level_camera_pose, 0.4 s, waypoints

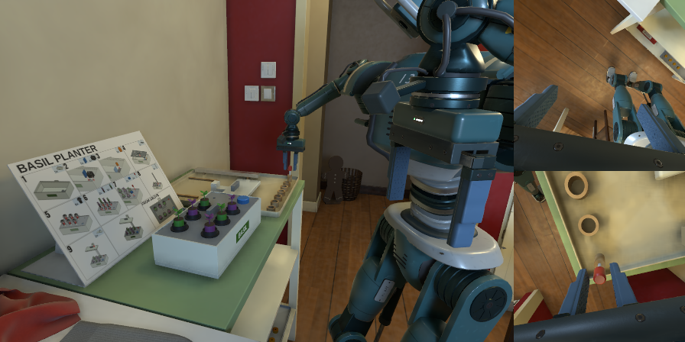R 140 376 1255, 0 100 0, -94 0 33, 30. L 197 154 340, 0 100 1, -12 -1 99, 110. Base. Camera 447, 0 30 95, 100 0 0
R535594564500600500406500533030 L549538335500600501488499599110 B500500500

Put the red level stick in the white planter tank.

R535594564500600500406500533000
